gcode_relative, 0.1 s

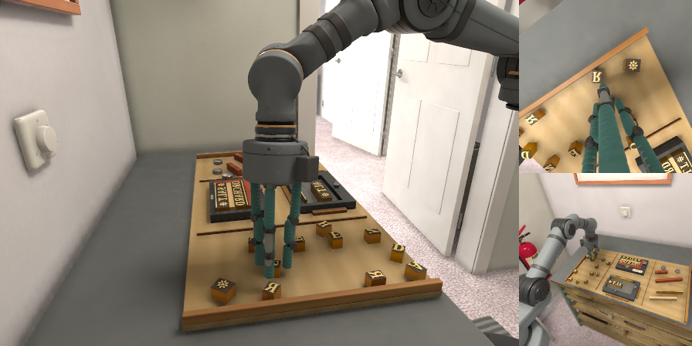R 685 239 846, 3 21 -98, 91 40 11, 38. Base. Camera 653 690 1182, 10 -92 -37, -100 -9 -3

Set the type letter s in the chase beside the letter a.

G91 G1 X0.0 Y0.0 Z0.0 A0.0 B0.0 C0.0 S26.8
